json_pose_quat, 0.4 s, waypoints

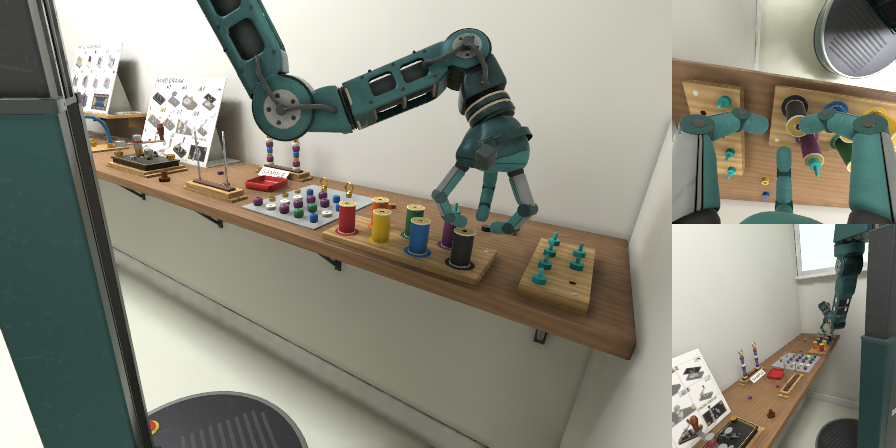R 442 -263 81, 0 0 -100, -10 99 0, 39, tips 0 -28 136, 24 14 137, -24 14 136. Base. Camera 12 -619 278, 43 83 -36, 89 -46 3
{"arm": {"position": [0.442, -0.263, 0.081], "rotation": [0.001, 0.051, -0.999, -0.001], "gripper": 0.039, "thumb": [0.000, -0.028, 0.136], "index": [0.024, 0.014, 0.137], "middle": [-0.024, 0.014, 0.136]}, "base": [0.000, 0.000, 0.000]}

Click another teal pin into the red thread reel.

{"arm": {"position": [0.485, -0.342, 0.072], "rotation": [0.001, 0.215, -0.977, 0.002], "index": [0.023, 0.013, 0.136]}}
